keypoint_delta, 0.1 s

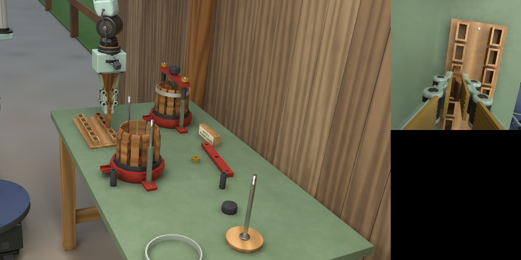R -296 711 1765, 0 100 0, -89 0 -45, 13. Base. Camera 832, 4 40 91, 100 -9 0

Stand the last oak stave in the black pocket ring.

R500498500488500494511500506 B500500500
